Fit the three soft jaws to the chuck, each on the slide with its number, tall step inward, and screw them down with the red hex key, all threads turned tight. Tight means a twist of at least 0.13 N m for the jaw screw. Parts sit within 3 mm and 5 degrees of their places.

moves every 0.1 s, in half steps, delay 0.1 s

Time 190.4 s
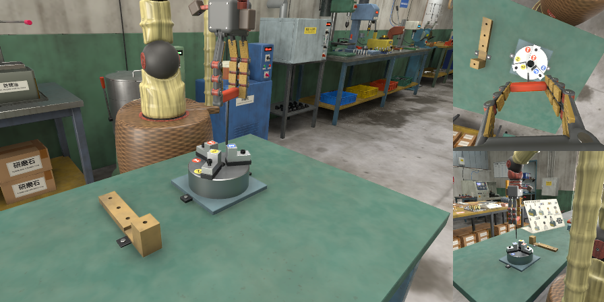C524 R501533406500600499539501592079e454425491

R482496489500400500500
R483496491500400500500
R483496491500400500500
R480496487500400500500
R482498486501400502500
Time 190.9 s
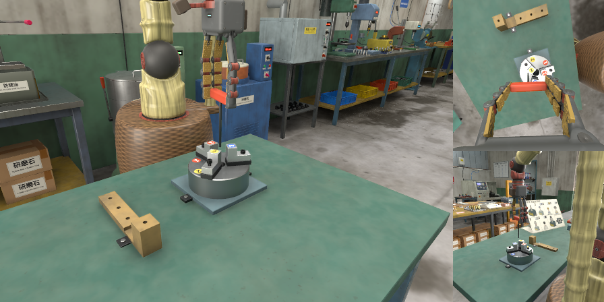C524 R497533402500600499447501585079e453425490

R482500486501402502500
R480502487500404500500
R479504489500410500500
R483508491500422500500
R489512496500450500500
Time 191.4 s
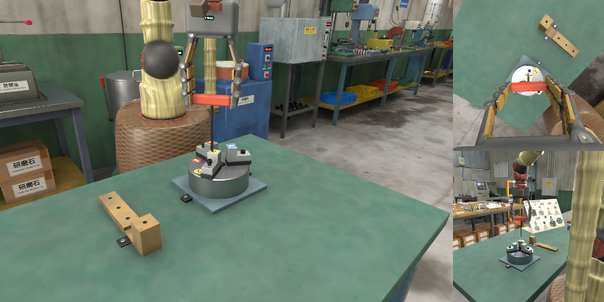C524 R492534398500600499401500511079e453425487

R494514499500476500500
R497508502
R497500502500498500500
hold
hold
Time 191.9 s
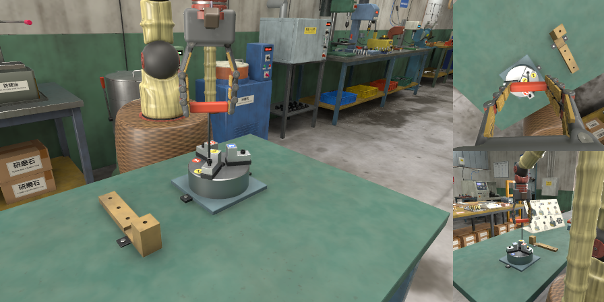C524 R491537397499600499401499486079e454426485

R498500501
R498504501499498498500
R498506501
R497502502500502500500
R498500504500518500500
R498498504500534500500
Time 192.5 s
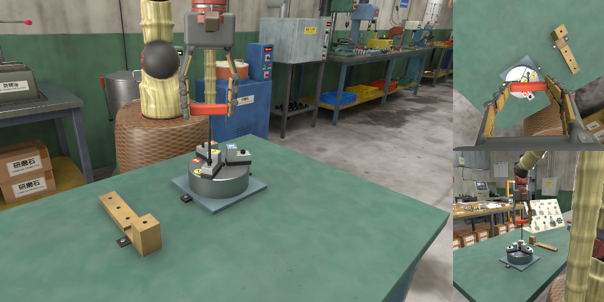C524 R491539397500600499401500485079e454426485

R496498501500550500500
R494498499500562500500
R496498498500566500500
R499498498500568500500
R500498500500568500500
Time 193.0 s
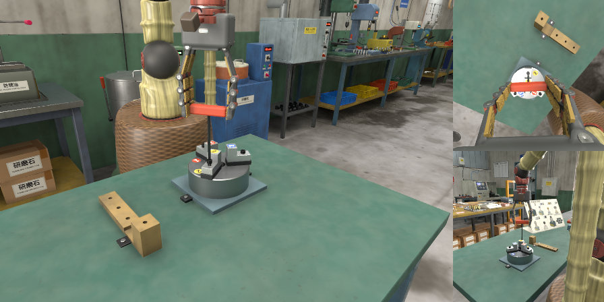C524 R491539397500600500406500533079e454426485

R498500501498568501500
R500502503497566500500
R497502502499562498500
R496504501499556498500
R496504501500548500500
